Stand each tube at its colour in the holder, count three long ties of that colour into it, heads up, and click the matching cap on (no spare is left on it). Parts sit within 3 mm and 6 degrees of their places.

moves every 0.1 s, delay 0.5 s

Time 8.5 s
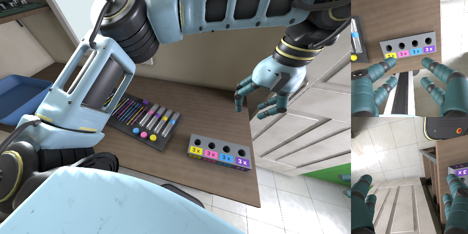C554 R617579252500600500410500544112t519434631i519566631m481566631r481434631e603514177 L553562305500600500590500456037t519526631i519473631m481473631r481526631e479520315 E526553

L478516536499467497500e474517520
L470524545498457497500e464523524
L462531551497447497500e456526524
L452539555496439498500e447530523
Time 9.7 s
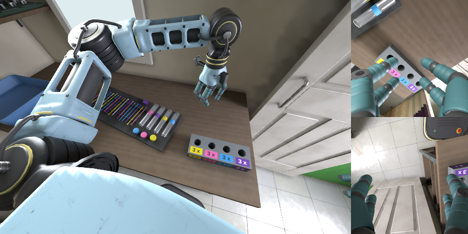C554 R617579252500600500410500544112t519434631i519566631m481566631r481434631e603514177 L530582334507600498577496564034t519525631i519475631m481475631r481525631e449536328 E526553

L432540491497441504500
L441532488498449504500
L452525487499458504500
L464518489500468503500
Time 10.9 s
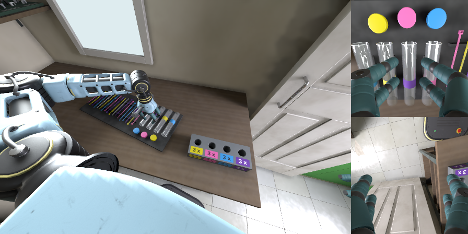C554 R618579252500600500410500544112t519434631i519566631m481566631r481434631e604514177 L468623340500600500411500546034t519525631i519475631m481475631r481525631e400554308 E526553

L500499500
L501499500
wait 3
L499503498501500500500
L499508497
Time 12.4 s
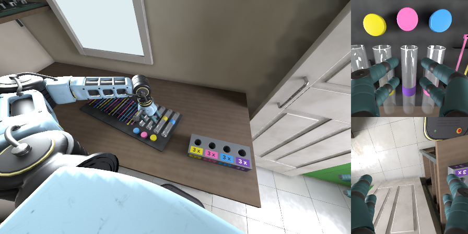C554 R618579252500600500410500544112t519434631i519566631m481566631r481434631e604514177 L468629339500600500411500545034t519525631i519475631m481475631r481525631e400555309 E526553

L499500499t500491500
L499499499t500496500i500505500m500505500
Lt500501500i500502500m500502500r500495500
Lt500499500r500499500
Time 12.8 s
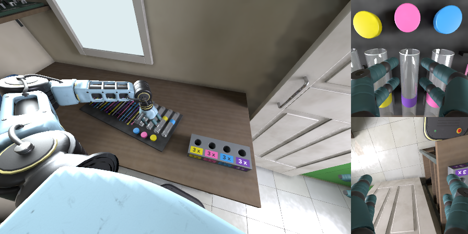C554 R618579252500600500410500544112t519434631i519566631m481566631r481434631e604514177 L468634339500600500411500545033t519525631i519475631m481475631r481525631e401557310 E526553

L500499500t500491498i500511497m500510497r500490497
Lt500485495i500519493m500519493r500481493
Lt500483493i500525489m500525489r500475489
L500499499i500525489r500477490
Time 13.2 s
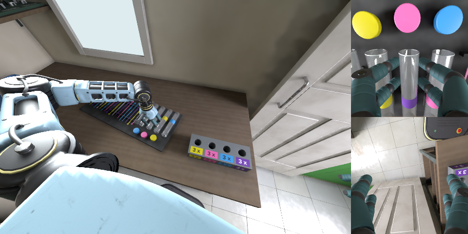C554 R618579252500600500410500544112t519434631i519566631m481566631r481434631e604514177 L468634339500600500411500545026t519521631i519478631m481478631r481521631e401557309 E526553

L500495499t500485494
L500489499
L502475498500499499500
L508461495498496497500
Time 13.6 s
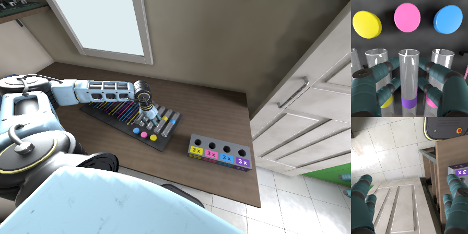C554 R618579252500600500410500544112t519434631i519566631m481566631r481434631e604514177 L468634339500600500411500545024t519519631i519479631m481479631r481519631e401557309 E526553

L526456489493490491500
L544459481487484486500
L558465476481479482500
L565470473478476481500
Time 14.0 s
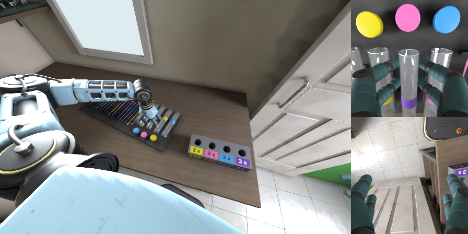C554 R618579252500600500410500544112t519434631i519566631m481566631r481434631e604514177 L468631339500600500411500545023t519518630i519479631m481480631r481519631e401556309 E526553

L568473472475476481500e522500519
L568475471474476482500
L568476471472477483500
L567477471471478484500
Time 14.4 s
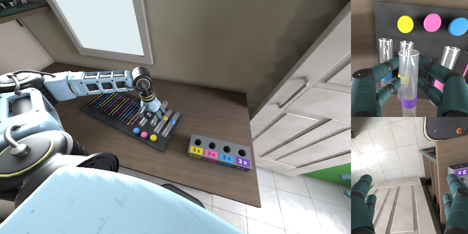C554 R618579252500600500410500544112t519434631i519566631m481566631r481434631e604514177 L476619336508600495407510536023t519518630i519479631m481480631r481519631e401554310 E526553

L567478472469480485500e528505517
L566479473469481486500e532494518
L566480473467482487500e536490518
L567480473465483488500e540496517
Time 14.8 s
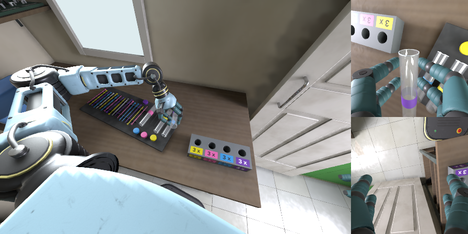C554 R618579252500600500410500544112t519434631i519566631m481566631r481434631e604514177 L502608325536589473407537499023t519518630i519479631m481480631r481519631e408554316 E526553

L569481473462484488500e543505515
L570483473461486489500e548513513
L571486473459488490500e554519510
L569490473459490491500e558529505
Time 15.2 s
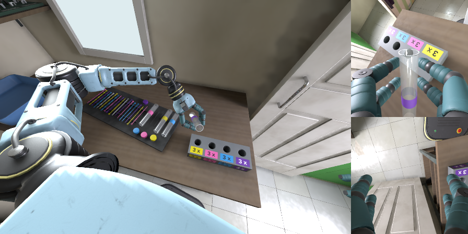C554 R618579252500600500410500544112t519434631i519566631m481566631r481434631e604514177 L526600315557568455418544463023t519518630i519479631m481480631r481519631e418555322 E526553

L563497476463492492500
L552504480469495493500
L533508487479497495500
L517509493488498497500
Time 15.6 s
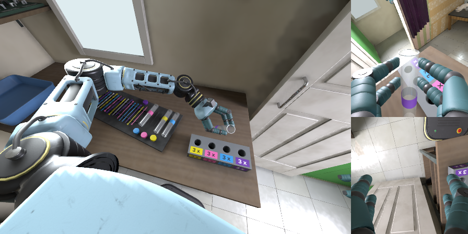C554 R618579252500600500410500544112t519434631i519566631m481566631r481434631e604514177 L550594306573537442432530433023t519518630i519479631m481480631r481519631e433556328 E526553

L506506497
hold
L499501499
hold
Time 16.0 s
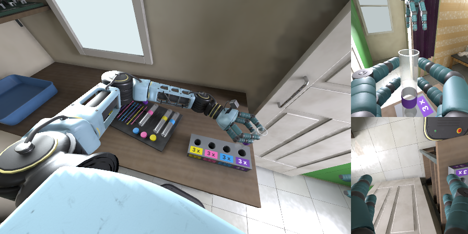C554 R617579252500600500410500544112t519434631i519566631m481566631r481434631e603514177 L571591298579506438438505422023t519518630i519479631m481480631r481519631e452566329 E526553

hold
hold
hold
hold
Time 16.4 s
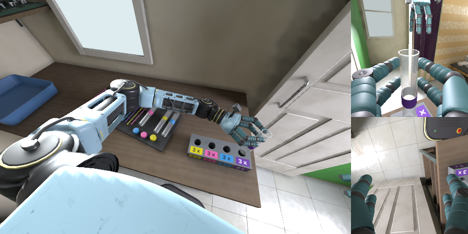C554 R617579252500600500410500544112t519434631i519566631m481566631r481434631e604514177 L574593297579500439439500421023t519518630i519479631m481480631r481519631e456572327 E526553

L498499500
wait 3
L498501499
L498503499500500499500
L499508498
L499512498
L499516498500500499500
L499518499
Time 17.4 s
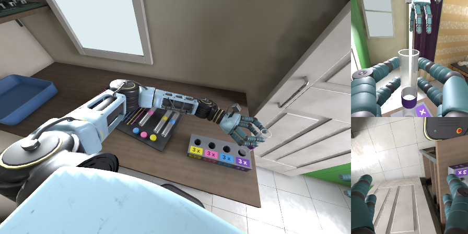C554 R618579252500600500410500544112t519434631i519566631m481566631r481434631e604514177 L573593297580500439439500420023t519518630i519479631m481480631r481519631e456572327 E526553

L499519500
L499518499
L498517499
L498515499
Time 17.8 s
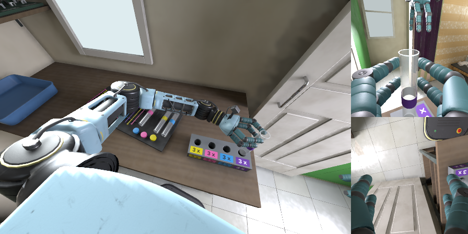C554 R618579252500600500410500544112t519434631i519566631m481566631r481434631e604514177 L573596297580500439439501420023t519518630i519479631m481480631r481519631e456574326 E526553

L499511500
L499507500
hold
L499501499
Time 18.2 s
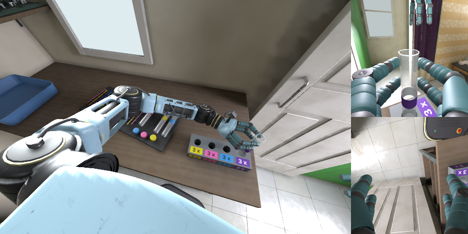C554 R618579252500600500410500544112t519434631i519566631m481566631r481434631e604514177 L573602297580499439439501420023t519518630i519479631m481480631r481519631e457578324 E526553

hold
hold
Lt500486495
Lt500489497i500520492m500519493r500483493
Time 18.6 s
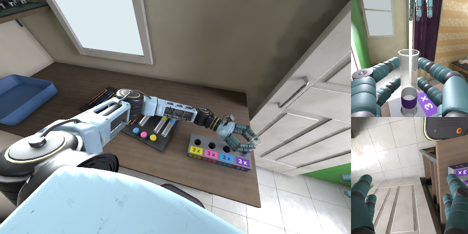C554 R618579252500600500410500544112t519434631i519566631m481566631r481434631e604514177 L573607297580499439439501420023t519518630i519479631m481480631r481519631e458580323 E526553

Lt500496499i500507498m500507498r500494498
Lt500501500i500499500m500499500r500501500
Lt500503500i500496500m500497500r500503500
Lt500504500i500495500m500495500r500504500
hold
Li500498500m500498500r500503500
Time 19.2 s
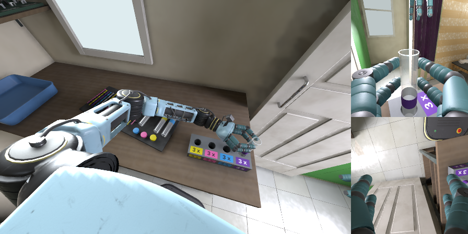C554 R618579252500600500410500544112t519434631i519566631m481566631r481434631e604514177 L573607297580499439439501420023t519519630i519479631m481480631r481519631e458580323 E526553

Lt500502500m500499500
L498499500t500504500i500497500m500497500r500504500
L496496501t500504500r500504500
L493492503
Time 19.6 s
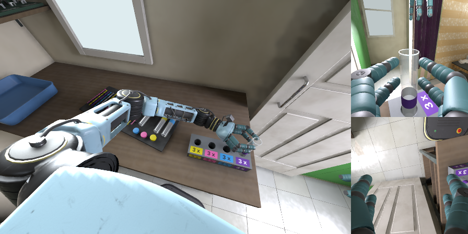C554 R618579252500600500410500544112t519434631i519566631m481566631r481434631e604514177 L573607297580499439439501420031t519523631i519475631m481476631r481523631e458580323 E526553

L486480509t500502500
L477469517501500500500
L465459523504500501500
L455456528509500502500t500499500i500501500m500501500
L446462530518502503500t500495499i500508498m500507498r500493499
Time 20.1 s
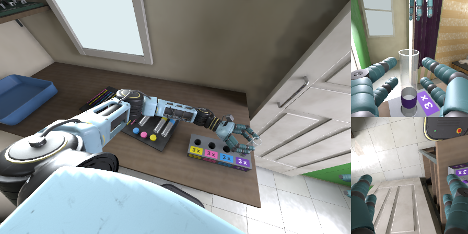C554 R618579252500600500410500544112t519434631i519566631m481566631r481434631e603514177 L573607297580499439439501420039t519527631i519472631m481473631r481527631e458580323 E526553

L439473530527503505500t500497500i500503500m500503500r500497500
L437487527535506507500t500494499i500509498m500509498r500491498
L438499524539508509500t500501501i500499501m500499501r500500501
L442510521542512510500t500501501
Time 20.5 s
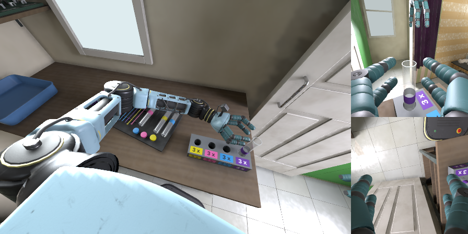C554 R617579252500600500410500544112t519434631i519566631m481566631r481434631e603514177 L565596303580502440440502420041t519528631i519471631m481472631r481528631e450574326 E526553

L445517518542514511500t500502501i500497501r500503501
L447522516541517513500
L449525515540519514500
L451528514538521515500
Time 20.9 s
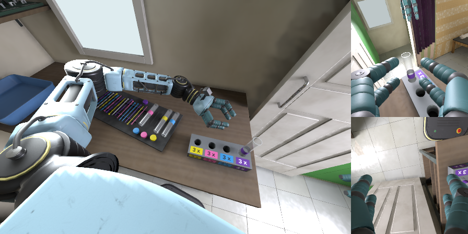C554 R618579252500600500410500544112t519434631i519566631m481566631r481434631e604514177 L545589313577526442437524426030t519524630i519477630m481478630r481523630e432556328 E526553

L452530513537523517500
L452532512535525518500
L453533512533526520500
L454534511530527521500
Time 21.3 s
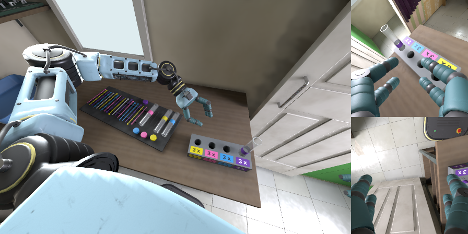C554 R618579252500600500410500544112t519434631i519566631m481566631r481434631e604514177 L526595319564561452423545455034t519525631i519475631m481475631r481525631e421544323 E526553

L456534510528528522500e506499503
L461533509524526521500e507504505
L468529507519522519500e507508506
L478522505513515514500e508509506
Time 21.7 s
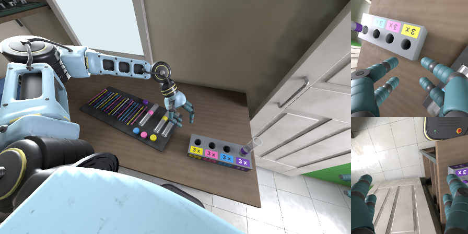C554 R618579252500600500410500544112t519434631i519566631m481566631r481434631e604514177 L509606324539587470408540496034t519525631i519475631m481475631r481525631e416539320 E526553

L487514502508509509500e505504504
L494507500e505503503
Le502499501
hold
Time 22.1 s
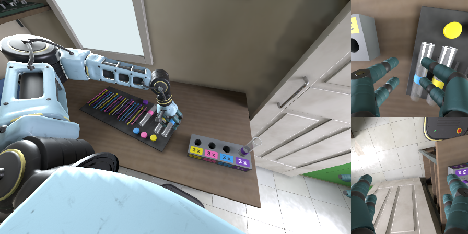C554 R618579252500600500410500544112t519434631i519566631m481566631r481434631e604514177 L494618328511599492407513534034t519525631i519475631m481475631r481525631e416539320 E526553

L499500500
hold
L499501500
L499504499
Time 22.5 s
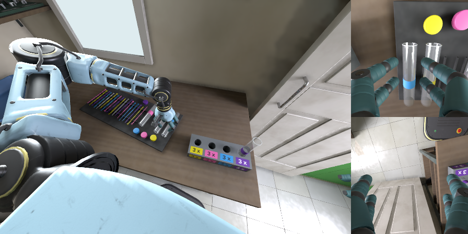C554 R618579252500600500410500544112t519434631i519566631m481566631r481434631e604514177 L489623329500600500411500545034t519525631i519475631m481475631r481525631e418541322 E526553

L499508498e502508502
L499514498e500514502
L499519498
L499521498500500500500
L499520499
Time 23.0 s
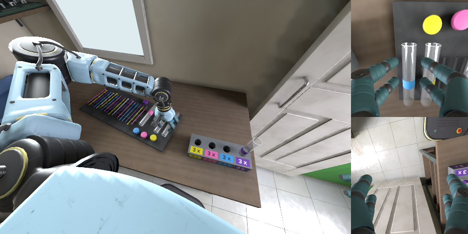C554 R618579252500600500410500544112t519434631i519566631m481566631r481434631e604514177 L489623329500600500411500545034t519525631i519475631m481475631r481525631e418540322 E526553

L499516499
L499510500500500500500
L499505499
Lt500495500i500505500m500505500r500496500
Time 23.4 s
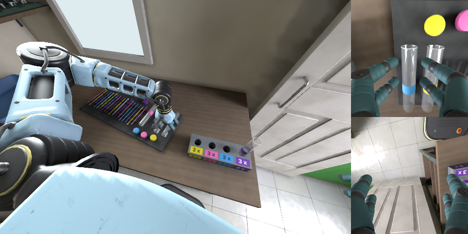C554 R618579252500600500410500544112t519434631i519566631m481566631r481434631e604515177 L489626329500600500411500545034t519525631i519475631m481475631r481525631e419544322 E526553

L499500499t500495500r500496500
L499499500t500495500i500505500m500505500r500496500
Li500502500m500505500r500496500
Li500502499m500502499r500499500
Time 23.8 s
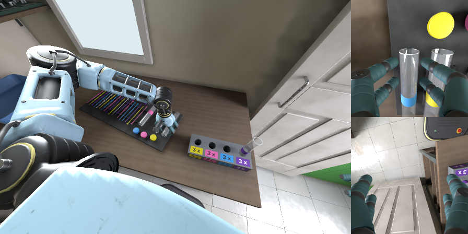C554 R618578252500600500410500544112t519434631i519566631m481566631r481434631e604514177 L489633328500600500411500545034t519525631i519475631m481475631r481525631e420546323 E526553

Lt500493497i500512496m500511496r500490497
Lt500487495i500521492m500520492r500481493
Lt500483493i500526489m500525489r500476489
L499498499i500525490m500524490r500477490
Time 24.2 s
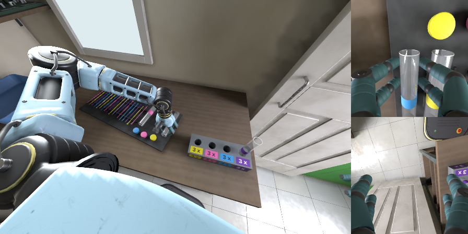C554 R618578252500600500410500544112t519434631i519566631m481566631r481434631e604514177 L489633328499600500411500545027t519521631i519478631m481478631r481522631e420546323 E526553

L499495499
L500489499r500478491
L502474498499499499500
L507459496495497498500
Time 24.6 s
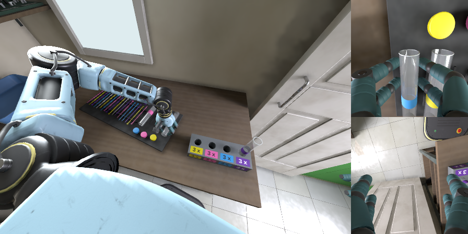C554 R618578252500600500410500544112t519434631i519566631m481566631r481434631e604514177 L489633328500600500411500545024t519520631i519479631m481480631r481520631e420546323 E526553

L523452490486490493500
L539453483476484489500
L552458478468479487500
L558462476463477487500e526503512
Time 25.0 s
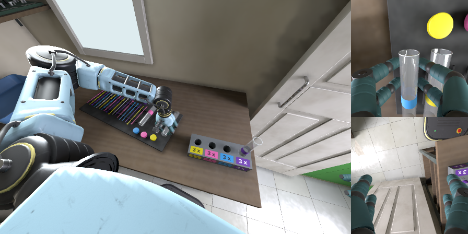C554 R618578252500600500410500544112t519434631i519566631m481566631r481434631e604514177 L489632328500600500411500545023t519519630i519480631m481480631r481519630e420545323 E526553

L560466475461477489500e530508513
L560469476459478491500e530511512
L559471476458480492500e534520512
L559472477457481494500
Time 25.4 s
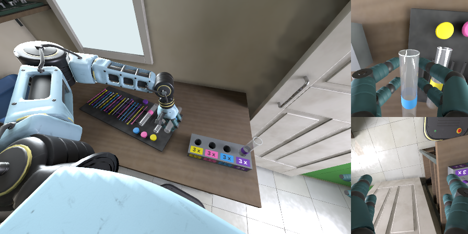C554 R618578252500600500410500544112t519434631i519566631m481566631r481434631e604514177 L494619326505600491408508539023t519519630i519480631m481480631r481519630e419542323 E526553

L558474478456483496500
L557477478455485497500
L557480480455488498500
L555485481455490499500
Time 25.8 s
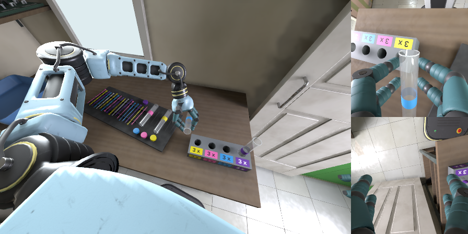C554 R618579252500600500410500544112t519434631i519566631m481566631r481434631e604514177 L516606316526583451405531501023t519519630i519480631m481480631r481519630e429544327 E526553

L549493483460493500500
L540502486466495500500
L526507491477497500500
L513510495
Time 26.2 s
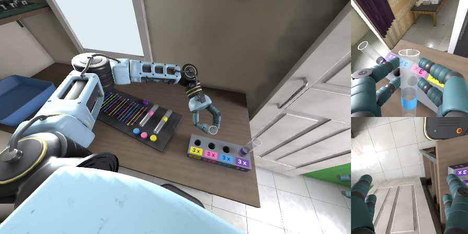C554 R618580252500600500410500544112t519434631i519566631m481566631r481434631e604515177 L537597308542549424409526467023t519519630i519480631m481480631r481519630e441554330 E526553

L504507497495499500500
hold
hold
hold
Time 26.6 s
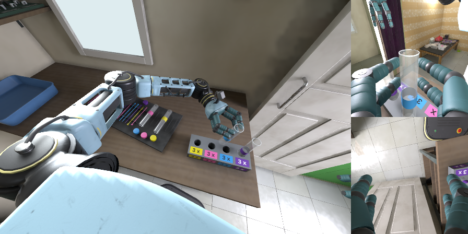C554 R618580252500600500410500544112t519434631i519566631m481566631r481434631e604514177 L553592303549514414413508452023t519519630i519480631m481480631r481519630e456567328 E526553

hold
L499501500
L499503500500499499500
L499507499
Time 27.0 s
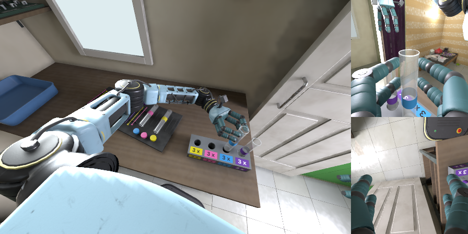C554 R617580252500600500410500544112t519434631i519566631m481566631r481434631e604514177 L558595301550500413413500450023t519519630i519480631m481480631r481519630e460572326 E526553

L499512499t500486495
L499516499500500499500
L499518499
L498518499
L498518499
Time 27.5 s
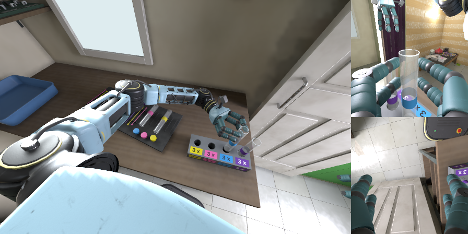C554 R618580252500600500410500544112t519434631i519566631m481566631r481434631e604515177 L558595301550500414414500450023t519519630i519480631m481480631r481519630e461572326 E526553

L499517499
L499515499
L499511499
L499507499
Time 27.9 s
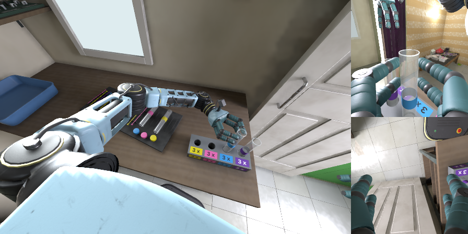C554 R618580252500600500410500544112t519434631i519566631m481566631r481434631e604515177 L558600301551499414414501449023t519519630i519480631m481480631r481519630e462575325 E526553

hold
L499501500
hold
hold
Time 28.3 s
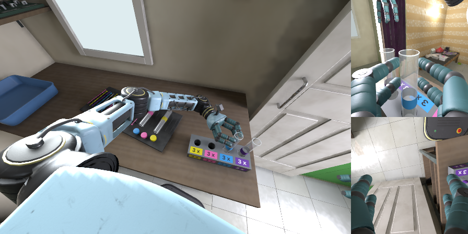C554 R618580252500600500410500544112t519434631i519566631m481566631r481434631e604515177 L558606301551499414414501449023t519519630i519480631m481480631r481519630e464578323 E526553

Lt500489496i500519492m500518493r500483493
Lt500496499i500507498m500506498r500494498
Lt500501500i500499500m500499500r500501500
Lt500503500i500497500m500497500r500503500
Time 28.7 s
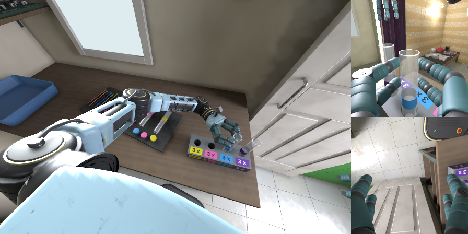C554 R618580252500600500410500544112t519434631i519566631m481566631r481434631e604515177 L558608301551499414414501449024t519520630i519479631m481480631r481520630e464579323 E526553

Lt500504500i500496500m500496500r500504500
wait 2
Lt500502500m500498500r500502500
L498499500t500504500i500497500m500496500r500504500
L497496502t500504500i500497500
L495491505i500497500
L489480514
L481471524503500500500
L463475531513501499500
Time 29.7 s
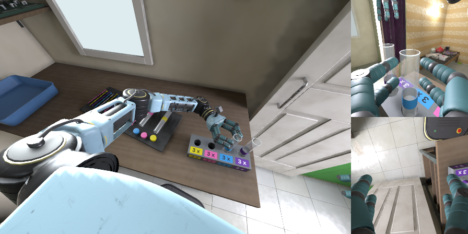C554 R617580252500600500410500544112t519434631i519566631m481566631r481434631e604515177 L558608301551499414414501449033t519524631i519475631m481475631r481524630e464579323 E526553

L445486532525502499500i500501500
L432499530534504499500t500496500i500507499m500507499r500494499
L426508528538506499500t500497500i500503500m500503500r500497500
L426514526540508500500t500495499i500508498m500508498r500492499
